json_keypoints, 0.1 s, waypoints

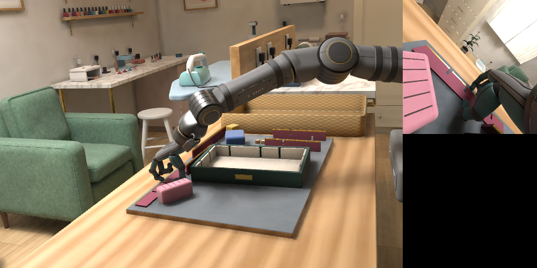R 681 223 12, 0 0 -100, 100 -6 0, 15, tips 15 19 91, 15 57 91, 5 37 55. Base. Camera 253 1054 409, 36 -89 -29, -93 -35 -8
{"arm": {"points": [681.1, 222.5, 131.9, 663.9, 223.7, 11.8, 699.0, 221.8, 11.9], "thumb": [14.5, 19.4, 91.0], "index": [14.6, 57.4, 91.3], "middle": [5.2, 37.1, 54.7]}, "base": [0.0, 0.0, 0.000]}

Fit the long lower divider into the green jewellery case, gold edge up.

{"arm": {"points": [680.8, 221.9, 150.0, 670.9, 223.3, 30.0, 691.0, 222.1, 30.1], "thumb": [14.6, 22.3, 89.2], "index": [15.2, 52.9, 89.6], "middle": [5.2, 37.6, 53.8]}, "base": [0.0, 0.3, 0.000]}
